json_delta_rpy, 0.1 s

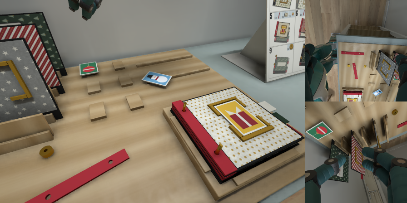R 519 -36 196, 6 59 -81, -91 36 20, 26, tips 0 -26 146, 12 17 147, -12 17 147. L 289 342 354, 1 0 -100, 100 0 1, 126, tips 0 75 145, 12 -74 147, -12 -74 147. Base. Head -22 42. Camera 186 -32 243, 69 -28 -67, -37 -93 0

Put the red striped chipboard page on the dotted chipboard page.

{"right": {"position": {"x": 12.9, "y": 16.8, "z": 0.1}, "rotation": {"roll": 1.8, "pitch": -1.3, "yaw": 4.1}, "grip": 0.14, "thumb": {"thumb_x": 0.0, "thumb_y": -6.1, "thumb_z": -1.0}, "index": {"index_x": 0.0, "index_y": -1.9, "index_z": -1.0}, "middle": {"middle_x": 0.0, "middle_y": -1.6, "middle_z": -1.0}}}
